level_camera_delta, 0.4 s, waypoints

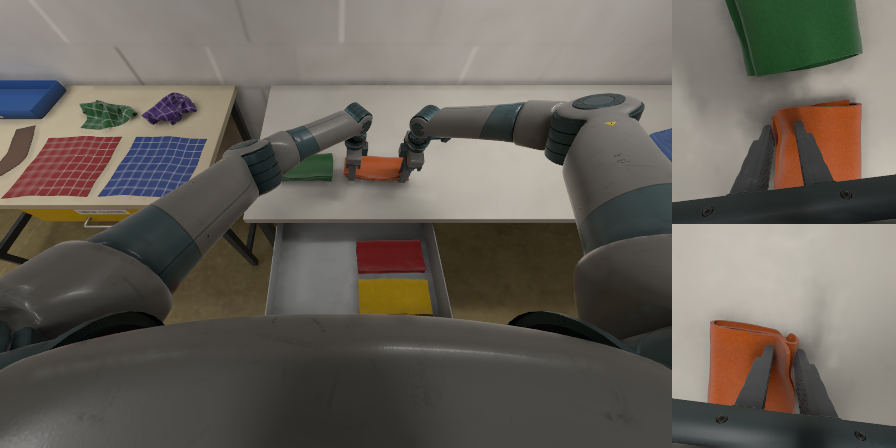R 253 709 582, 0 100 8, -6 8 -99, 27. L 60 709 592, 1 100 8, 6 -8 100, 27. Base. Head 0 62. Camera 1548, 0 88 47, 100 0 0

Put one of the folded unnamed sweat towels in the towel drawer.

R501504498499500499492 L499504499499500500492 B500500500
